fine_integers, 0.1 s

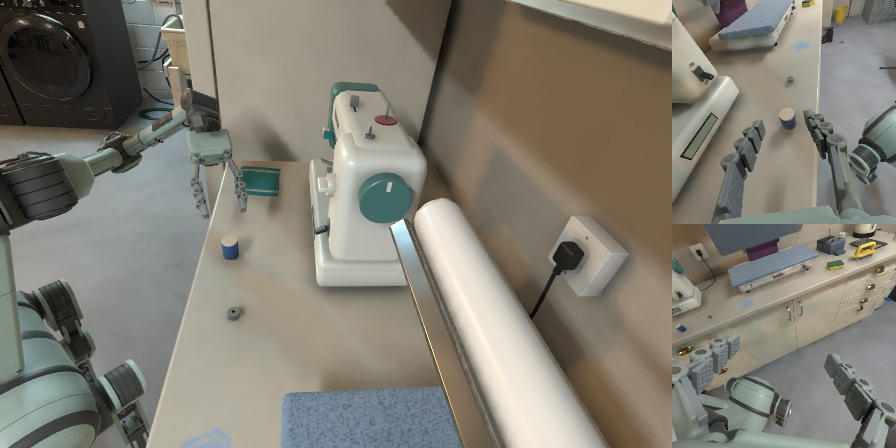R 260 -265 276, 74 38 -56, 23 -92 -32, 116. L 288 445 88, 76 -38 -53, -45 -89 0, 60. Camera 822 91 525, -47 65 -60, 77 64 9
26010,-26511,27554,-24659,-976,-11931,11599,28791,44481,8756,24980,-5910,13881,6012

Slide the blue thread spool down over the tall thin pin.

26007,-26502,27561,-24652,-982,-11930,11600,29863,43278,8757,25676,-4556,14267,6012
